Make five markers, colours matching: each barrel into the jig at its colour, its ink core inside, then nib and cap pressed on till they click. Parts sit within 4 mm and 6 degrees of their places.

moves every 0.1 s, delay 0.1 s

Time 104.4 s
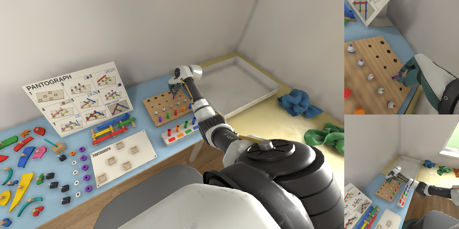C555 R506653402500600500420500561000t515538625i516558626m506543570r490540562l479540555e541610311 E471554

R506466492500486500500
R511468486500482500500m500501498r500501499l500500499
R516472479500481500500
R520478474500482500500
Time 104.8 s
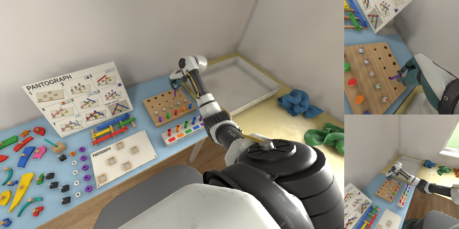C555 R509641399500600500411500545000t515538625i516558626m506544567r490541560l479540554e547607314 E471554

R522481473499482500500
R523484472499481500500
R524487471499481500500
R524489470499482500500
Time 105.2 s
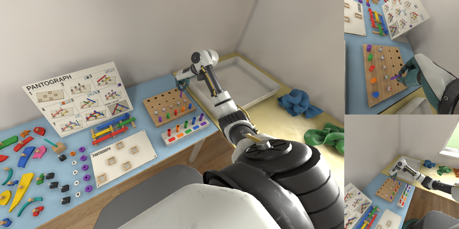C555 R518633388500600501402500519000t515538625i516558626m506545566r490542559l478540553e562605312 E471554

R524490470499482501500
R525492470499482501500
R525493469499482500500
R525494469500482500500
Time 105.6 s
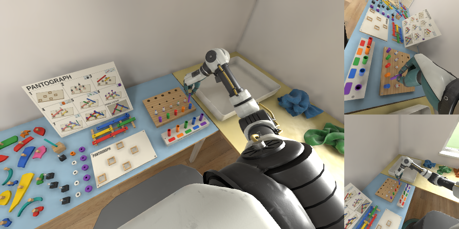C555 R528629375500600500400500492000t515538625i516558626m506545566r490542559l478540553e579598308 E471554

R524495470500482500500
R523496471499482500500
R522498473499484500500
R516500480499489500500
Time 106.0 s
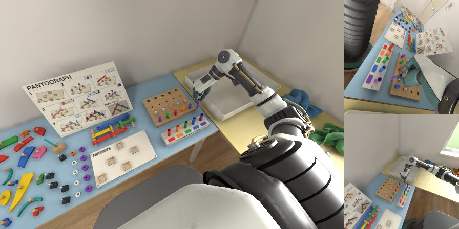C555 R539628363500600501406501465000t515538625i516558626m506545566r490542559l478540553e594587303 E471554

R510502488499493500500
R504502494
R501502498
hold
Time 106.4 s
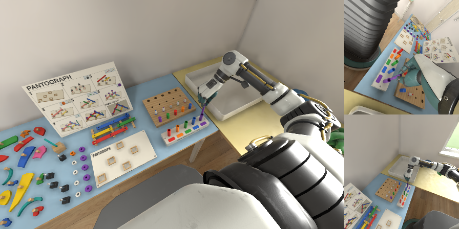C555 R544629357500600500411500454000t515538625i516558626m506545566r490542559l478540553e600580301 E471554

hold
hold
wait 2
R499499500
hold
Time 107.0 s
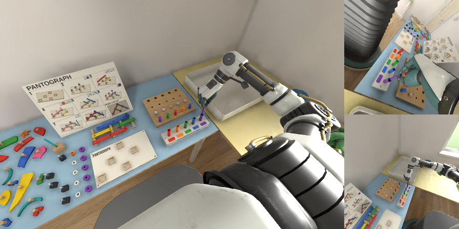C555 R544629357500600500411500454000t515538625i516558626m506545566r490542559l478540553e600580301 E471554

hold
hold
R499500499
R500502499
R501503499
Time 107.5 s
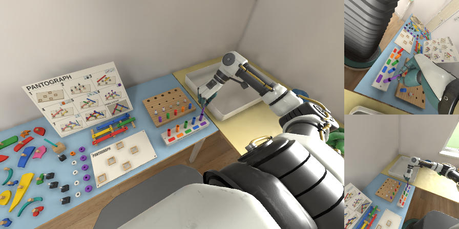C555 R544629357500600500411500454000t515538625i516558626m506545566r490542559l478540553e599581301 E471554

R501504499
R500504499
R500504499
R500504499
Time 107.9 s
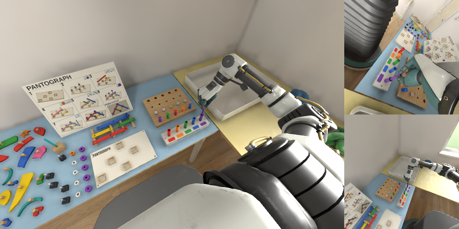C555 R544632357500600500411500454000t515538625i516558626m506545566r490542559l478540553e599582301 E471554

R499503499
R499501499
hold
hold
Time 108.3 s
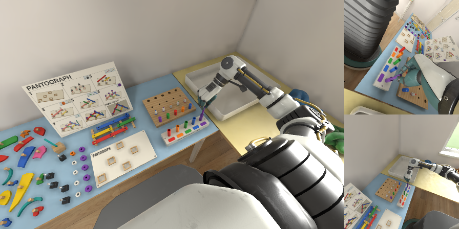C555 R545634357500600500411500454000t515538625i516558626m506545566r490542559l478540553e599583300 E471554

hold
R500508500500500501500
R500519500499500502500
R500525500
R500525500t500505498i501493498
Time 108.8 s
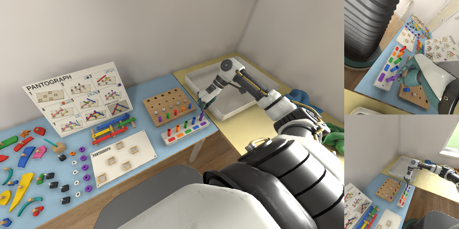C555 R545638357499600499411498454000t515538625i516558626m506545566r490542559l478540553e597587300 E471554

R499518499t500502499i500498499
R499509499t500499500i500501500
Rt500497500i499504500
Rt501499500i500502500
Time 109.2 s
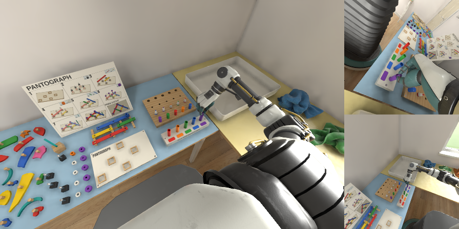C555 R545646357498600499411498454000t514536625i516558626m506545566r490542559l478540553e593593298 E471554

R499493501500502500500t501497500i500503500
R497489504500506500500t500492500i499507500m500500502r500500502l500500502
R492489512501511500500t500493499i499505499m500499505r500499504l500499504
R487492520500515500500t500496499r500499505
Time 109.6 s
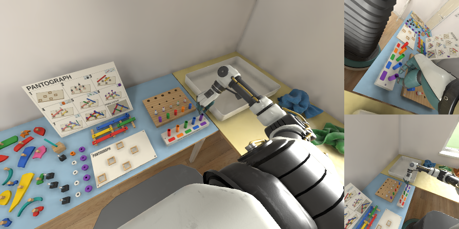C555 R545645358498600499410498456004t515534625i516561626m506545566r490542559l478540553e594592299 E471554

R484495526500517499500m500499504r500498503l501499503
R483498527500518499500m500500502r500500502
R483501527501518499500m500500502r500500502l500500502
R484503527501518500500m500500502
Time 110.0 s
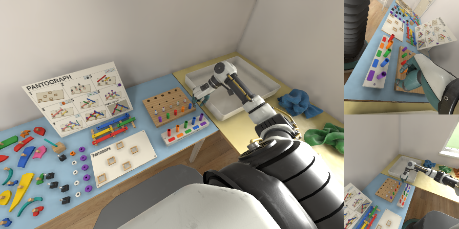C555 R538643369499600499402499481011t515529624i515565625m507543572r490540564l479539558e587597302 E471554

R484503527501518500500i500499500l500500501
R484504526501518499500
R484506526501518499500
R485507526501518499500
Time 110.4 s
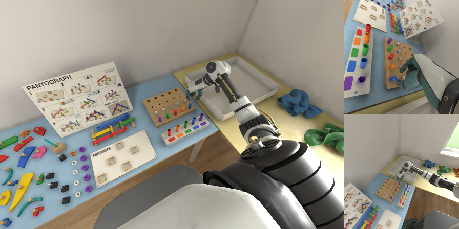C555 R532645381499600499400499508011t515528624i515565625m507543574r490540566l478539559e576603306 E471554

R485508525501518499500
R486510523501517500500
R490510516501513500500
R494509509501508499500
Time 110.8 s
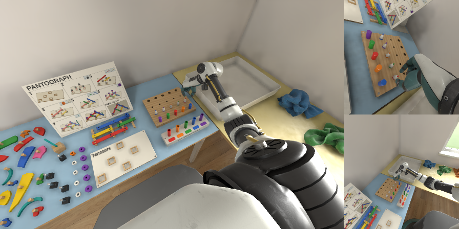C555 R526649392499600500406500534011t515528624i515565625m507543574r490540566l478539560e564607309 E471554

R497506503501504499500
R499503500
R500500499500500500500
hold
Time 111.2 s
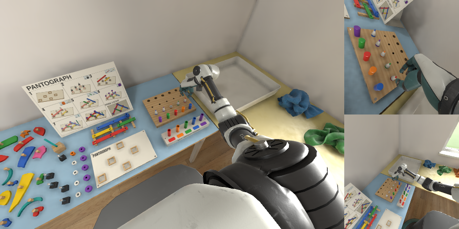C555 R524653395500600500409500541011t515528624i515565625m507543574r490540566l478539560e560608309 E471554

hold
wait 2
R500498498
hold
R500498498
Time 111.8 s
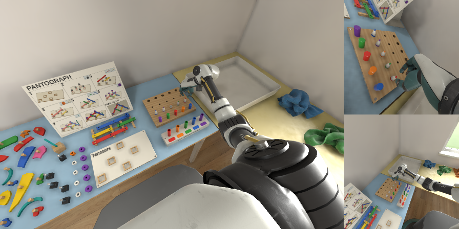C555 R524653395500600500409500541011t515528624i515565625m507543574r490540566l478539560e560608309 E471554

hold
hold
hold
R500503499
R500509499
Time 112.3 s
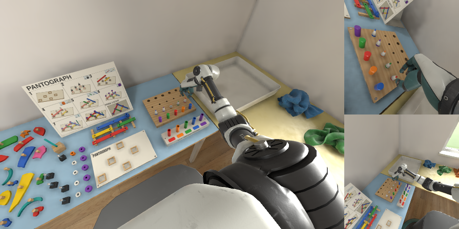C555 R524653395500600500409500541011t515528624i515565625m507543574r490540566l478539560e560608309 E471554

R499515498
R499517498t500504500i500496500
R500514499
R500508499t500504500i501495500
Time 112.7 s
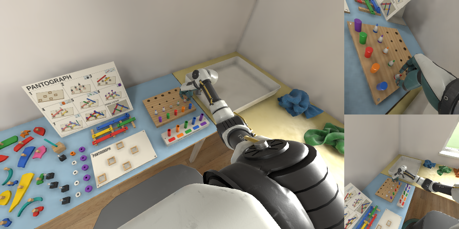C555 R524660395500600500409500541008t515530624i515563625m507543574r490540566l478539560e558609309 E471554

R499503498t500504500i501495500
Ri501495500
R500498499t500501500i500499500
R500497499t500503499i500496499
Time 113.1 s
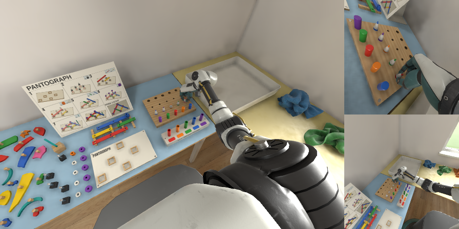C555 R524662395500600500409500541003t515533624i516559626m507543574r490540566l478539560e557609309 E471554

R500492499500499500500t501508497i501493497m500500497r500500497l500501498
R499484497500497500500t501511497i502489496l501500497
R496475491500494500500t501510497m500500497r500500497l501501497
R493469482500492500500t501510497m500500497r500500497l501501498
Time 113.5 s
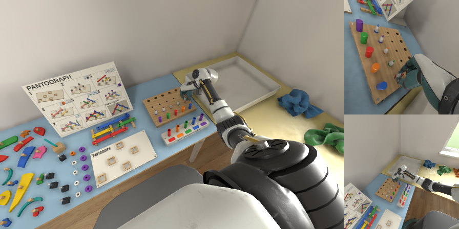C555 R524658394500600500408500538001t515535624i516557625m507543572r490540563l479539557e558609309 E471554

R489469470500489500500m500500497r500500497l501500498
R484473461500488500500m500500497r500500497l500500498
R482479456500487500500
R481483454499487500500m500500497r500501497l500500498
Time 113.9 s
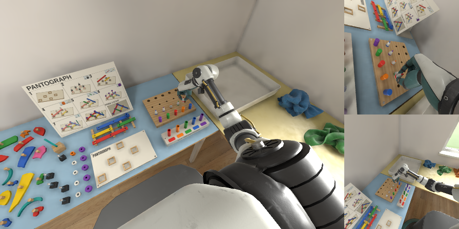C555 R518646381500600501403500523001t515535624i516557625m507544568r490540560l479540555e565610304 E471554

R481486453499487500500
R480488453500487501500m500500497l500501498
R480490452499487501500m500500497r499501498
R480491453499487500500
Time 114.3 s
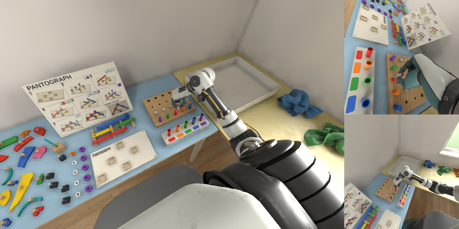C555 R510641361500600501400500503001t515535624i516557625m507544565r491541558l479541552e570613296 E471554

R479493452499487500500
R480495454499488500500m500501499r500502499l500501499
R483497460499489500500
R485499466500490500500
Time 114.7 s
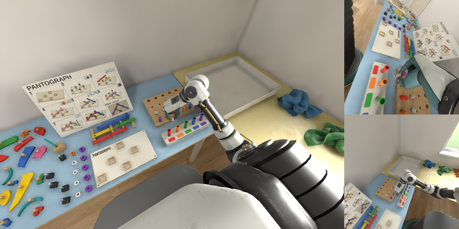C555 R502638341500600500401500485001t515535624i516557625m507544563r490543556l478542551e567619288 E471554

R490501477500494500500
R494502487499497500500
R497502494
R498502498
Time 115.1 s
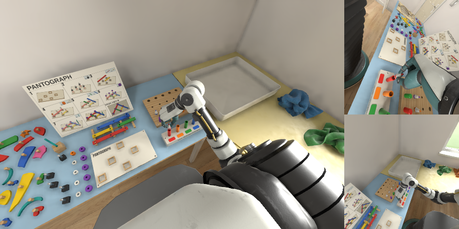C555 R499639333500600500403500477001t515535624i516557625m507545563r490543556l478542551e561624282 E471554

R499501500
hold
hold
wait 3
R498499500
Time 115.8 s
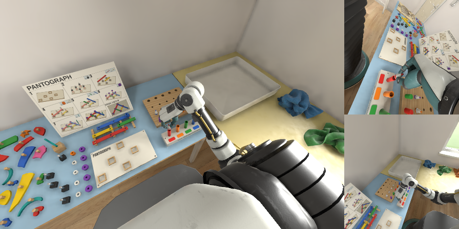C555 R499640333500600500403500477001t515535624i516557625m507545563r490543556l478542551e560624281 E471554

hold
hold
hold
R500500499500500501500
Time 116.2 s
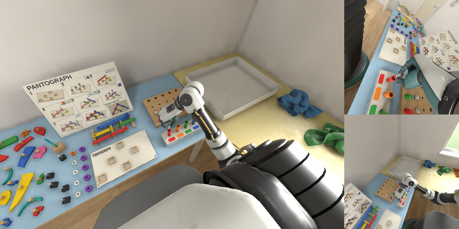C555 R498640333500600500403500477001t515535624i516557625m507545563r490543556l478542551e559624281 E471554

R501502499500500502500
R502504499500500503500
R502505499500500503500
R500504499
